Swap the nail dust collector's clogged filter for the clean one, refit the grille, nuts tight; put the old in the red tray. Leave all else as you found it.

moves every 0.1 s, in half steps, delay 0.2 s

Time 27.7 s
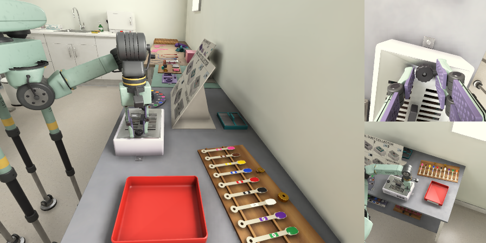C530 R469581374500600500405500467032e439542456

R500500500500608500500e496494502
R500500500498610500500e498498502
R500498500500610500500e498498502
R500500500500610500500e502502498
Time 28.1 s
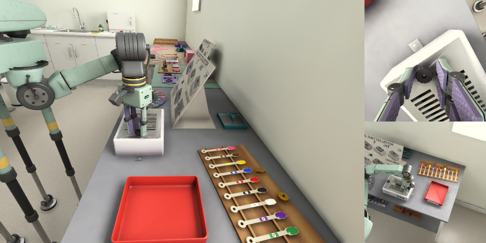C530 R469581374500600500418500558032e439542456

R502502500500610500500e498496500
R500500500500612500500e500498500
R500500500500612500500e502506500
R500500500500612500500e500500500
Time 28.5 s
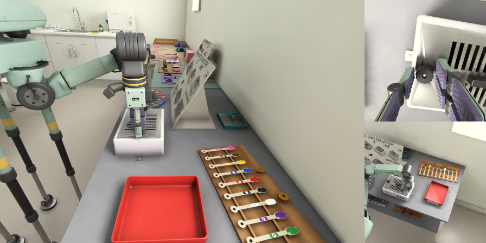C530 R469581374500600500476500597032e438542456

R500502500500604500500
R500500500500564500500
R500502500500524500500
R500500500
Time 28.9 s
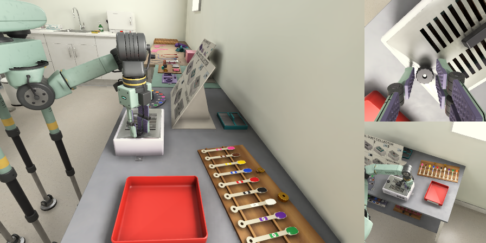C530 R469581374500600500563500577032e439543456

hold
R500500500500498500483
R500500500500496500500
R500500500500490500500
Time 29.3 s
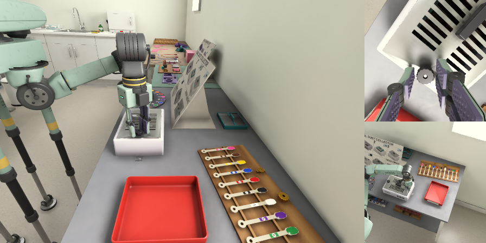C530 R469581374500600500571500570032e440544456

R500500500500472500500
R500500500500450500500e490476502
R500500500500422500500
R500498500500398500500
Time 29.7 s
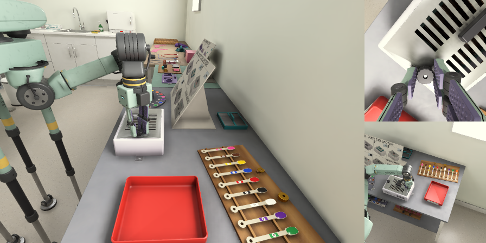C530 R469581374500600500563500577025e439543456

R500498502500392500500
R500498502500390500500
R500498502500390500500e492484500
R500498502500392500500e496494500
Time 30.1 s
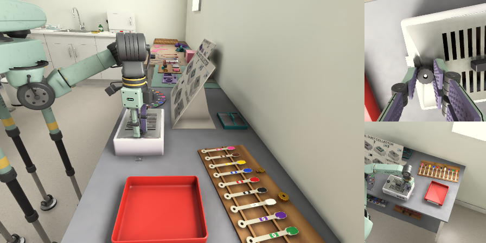C530 R469581373500600500499500600024e436536456

R500498502500390500500e500500500
R500498502500390502500e498496500
R498498504500388502500e500500500
R498498504502390500500e504508500
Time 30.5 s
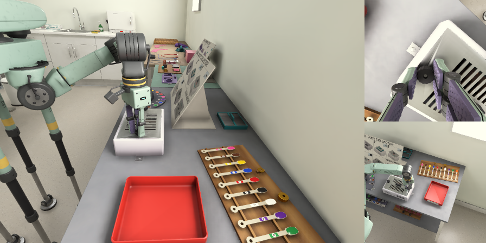C530 R469581373500600500426501568024e434533456

R498496504502388500500e502502500
R498496502500390500500e500498498
R498496502500388502500e496494500
R498496502500390502500e500498498
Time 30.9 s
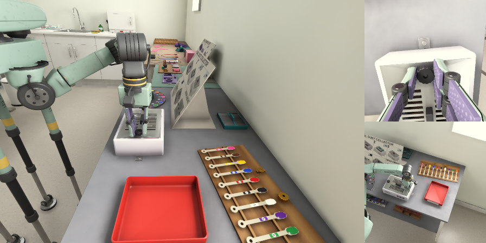C530 R469581373500600500400500490024e435534456

R496496502502390500500e500498500
R496496502502390500500e504506500
R498496502500390502500e498496498
R498496502500390502500e500500498
